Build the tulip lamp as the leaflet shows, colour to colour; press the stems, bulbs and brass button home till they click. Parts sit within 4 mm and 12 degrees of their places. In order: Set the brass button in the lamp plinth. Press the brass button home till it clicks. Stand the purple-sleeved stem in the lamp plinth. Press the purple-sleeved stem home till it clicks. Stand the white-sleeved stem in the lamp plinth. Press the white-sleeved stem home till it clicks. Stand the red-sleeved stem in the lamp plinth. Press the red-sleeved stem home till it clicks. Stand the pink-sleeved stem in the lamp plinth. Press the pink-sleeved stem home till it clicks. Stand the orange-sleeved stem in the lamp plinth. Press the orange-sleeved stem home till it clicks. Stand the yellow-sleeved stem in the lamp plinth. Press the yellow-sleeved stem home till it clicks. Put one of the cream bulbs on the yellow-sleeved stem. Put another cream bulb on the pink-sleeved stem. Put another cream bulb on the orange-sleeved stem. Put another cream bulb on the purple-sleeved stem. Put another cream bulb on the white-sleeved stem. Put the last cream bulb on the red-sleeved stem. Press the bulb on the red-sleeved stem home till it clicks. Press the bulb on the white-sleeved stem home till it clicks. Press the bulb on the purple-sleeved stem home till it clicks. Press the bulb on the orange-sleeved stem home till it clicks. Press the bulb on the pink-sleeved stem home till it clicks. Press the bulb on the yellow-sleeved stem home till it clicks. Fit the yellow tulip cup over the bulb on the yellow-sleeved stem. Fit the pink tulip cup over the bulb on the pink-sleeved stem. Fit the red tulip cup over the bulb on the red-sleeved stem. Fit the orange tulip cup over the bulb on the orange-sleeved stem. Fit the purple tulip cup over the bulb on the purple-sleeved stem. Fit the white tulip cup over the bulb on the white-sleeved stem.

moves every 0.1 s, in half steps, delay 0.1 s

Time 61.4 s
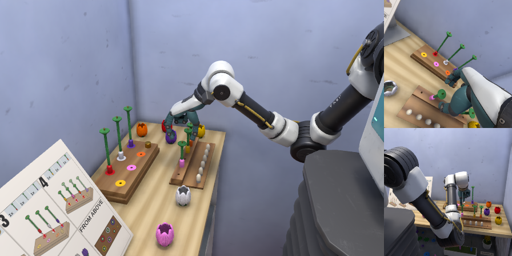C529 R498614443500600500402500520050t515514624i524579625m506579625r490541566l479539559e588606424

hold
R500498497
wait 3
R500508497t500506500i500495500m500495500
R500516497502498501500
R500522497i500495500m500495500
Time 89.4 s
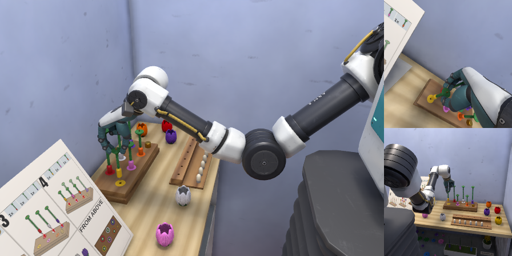C529 R453610416499600500402499522021t515529624i524564626m506565625r490540562l479539556e546593387

R502496497
hold
hold
R502502497
R501506496t499504500
R501510496
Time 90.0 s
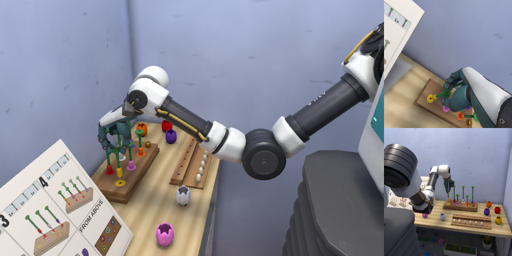C529 R453610416499600500402499522021t516528624i524564626m506565625r490541562l479539556e546593387

R501508498
R501508498
R501506498
hold
hold
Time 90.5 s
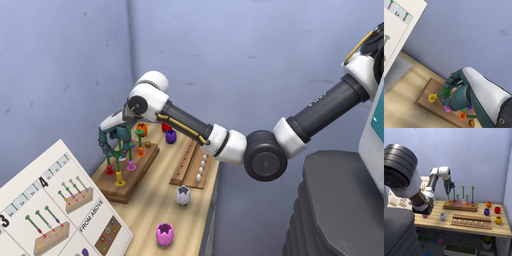C529 R453613416499600500402499522021t515528625i523564625m506565625r490541562l479539556e547594387

R502494497
R501490498
R501486498
R501484498500500500500
hold
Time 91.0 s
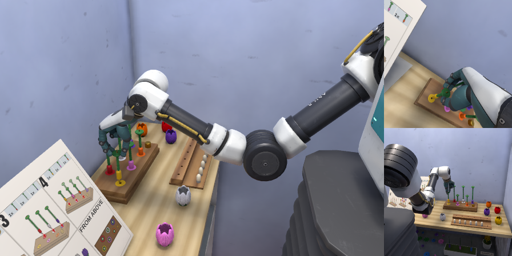C529 R453612416500600500402500522021t515528625i523564625m506565625r490541562l479539556e546593387

hold
hold
R505500496
R506502495
R506502495
R504502495
